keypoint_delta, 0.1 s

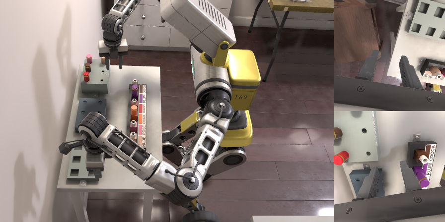R -142 1001 1072, 0 100 0, 98 0 20, 40. L -136 947 557, 0 100 0, -3 0 100, 40. Base. Camera 1153, 6 76 64, 100 -8 0

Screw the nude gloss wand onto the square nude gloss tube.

R482502534513500474487500528 L500500500499499499499499499 B500500500
